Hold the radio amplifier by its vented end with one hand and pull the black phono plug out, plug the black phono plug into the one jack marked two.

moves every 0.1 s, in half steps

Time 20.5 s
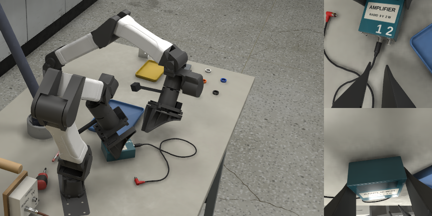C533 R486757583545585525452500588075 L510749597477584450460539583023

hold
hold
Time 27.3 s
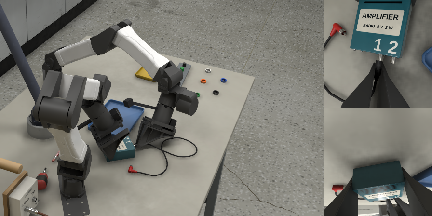C533 R482757582547586521461499592069 L505759588473583452468540586010

R479518483491498511500 L532516506501498488500
R460536469483496521500 L569516517500494476500
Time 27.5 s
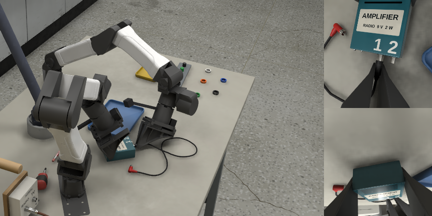C533 R482757582547586521461498592069 L506759589474583451468540586010

R446548452476496530500 L596512521497490464500
R433556437470494536500 L620506528495484454500
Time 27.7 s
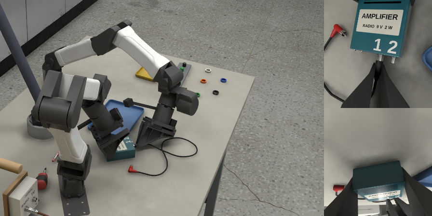C533 R481758582546587521461499592069 L506759589475584451469541586010

R425560429469494542500 L639506532494480448500
R418564422465494547500 L655504537492478442500
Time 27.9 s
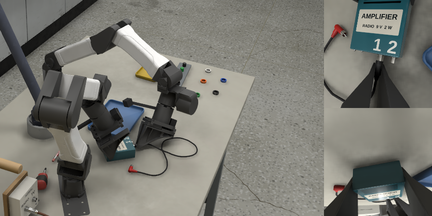C533 R481758581545587521460499592069 L507759589476583450470542585010

R416566418463494547500 L667502540492476438500
R414566414463494549500 L675498544491474434500
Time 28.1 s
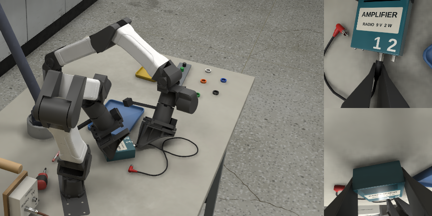C533 R481758581545587520460499592069 L508759590478583448470545584010

R414566414 L680496546489474435500
R412566412 L675496544490474437500
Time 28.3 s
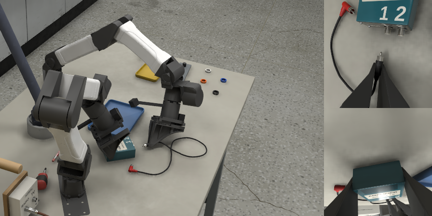C533 R481758581545587520460499592069 L521759593495582443472554580010

R412566414463494549500 L616494530495482456500
L542498505
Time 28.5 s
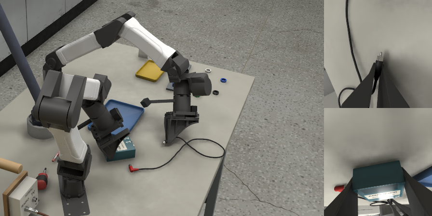C533 R481758581545587521460499592069 L531759597507581442473558577010

hold
hold
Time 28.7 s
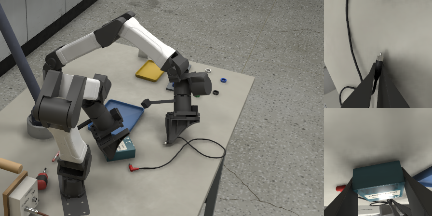C533 R481758581545587521460499592069 L531759596508581442474558577010

R412566412
hold
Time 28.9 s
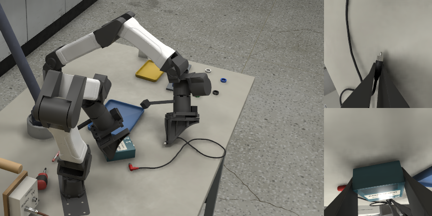C533 R481758581545587521460499592069 L531759596508581442474558578010

hold
hold
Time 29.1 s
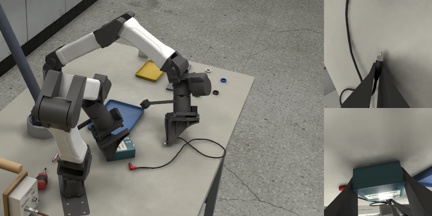C533 R481758581545587521460499592069 L531759596508581442474558578010

hold
hold
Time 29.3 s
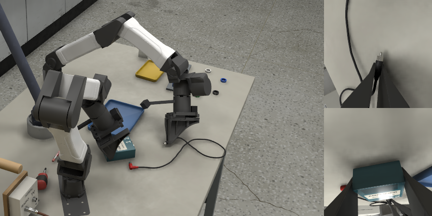C533 R481758581545587521460499592069 L531759596508581442474558578010

R429556427469494540500 L465500492501508512500
R446548440474496532500 L429504491500518528500
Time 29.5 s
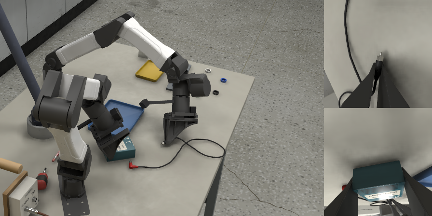C533 R481758582545587521460499592069 L527759596502582442474556579010

R462538451480498523500 L403504493499522542500
R475530462485498517500 L406504497497520542500
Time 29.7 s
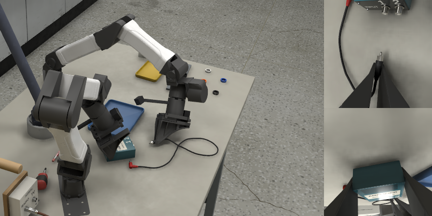C533 R482757582546586521461498592069 L517760595487581443472553580010

R482526469487498513500 L427500495498512530500
R486524475489498509500 L455496493
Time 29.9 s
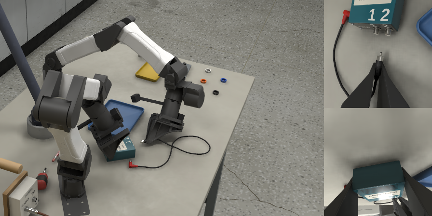C533 R482757582547586521461498592069 L512759594478579442470551581010

R486522477 L473498492
L481496493500500500500
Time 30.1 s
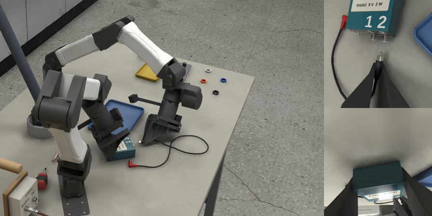C533 R482757582547586521461499592069 L510760594477579443470550581010

L485494493
L489494493
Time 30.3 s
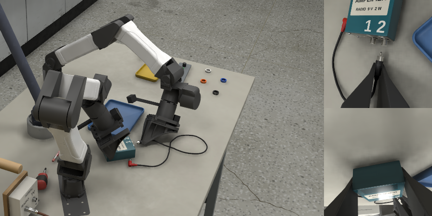C533 R482757582547586521461499592069 L508760594477579443470550581010

L494494494
hold
